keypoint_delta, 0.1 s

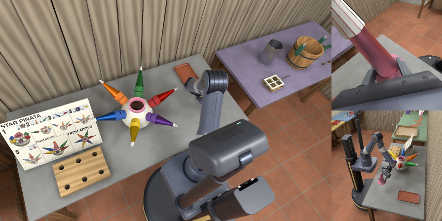R 429 1127 740, 75 66 -8, -7 -4 -100, 55. Base. Camera 1275, 10 86 51, 99 -12 0

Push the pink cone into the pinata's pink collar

R445470481492502506511498534 B500500500
